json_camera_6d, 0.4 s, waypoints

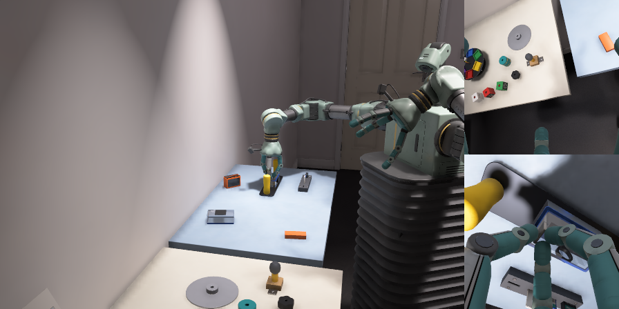R 163 87 1847, 0 97 26, 26 -25 93, 8, tips 0 -13 147, 9 7 146, -9 7 146. L 362 -38 1170, -76 60 23, 7 -27 96, 142, tips 0 82 147, 71 -41 147, -71 -41 147. Base. Camera 1483, -1 -96 -29
{"right": {"position": [0.163, 0.087, 1.847], "rotation": [-0.966, -0.068, 0.248, 0.257, -0.248, 0.934], "gripper": 0.008, "thumb": [0.000, -0.013, 0.147], "index": [0.009, 0.007, 0.146], "middle": [-0.009, 0.007, 0.146]}, "left": {"position": [0.362, -0.038, 1.170], "rotation": [-0.641, -0.749, -0.166, 0.069, -0.271, 0.960], "gripper": 0.142, "thumb": [0.000, 0.082, 0.147], "index": [0.071, -0.041, 0.147], "middle": [-0.071, -0.041, 0.147]}, "base": [0.000, 0.000, 0.000]}

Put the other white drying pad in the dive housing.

{"right": {"position": [0.169, 0.058, 1.841], "rotation": [-0.909, -0.155, 0.386, 0.413, -0.222, 0.883], "gripper": 0.021, "thumb": [0.000, -0.019, 0.146], "index": [0.016, 0.010, 0.147], "middle": [-0.017, 0.009, 0.146]}, "left": {"position": [0.363, -0.038, 1.170], "rotation": [-0.640, -0.750, -0.166, 0.069, -0.271, 0.960], "gripper": 0.142, "thumb": [0.000, 0.082, 0.147], "index": [0.071, -0.041, 0.147], "middle": [-0.071, -0.041, 0.147]}, "base": [0.000, 0.000, 0.000]}
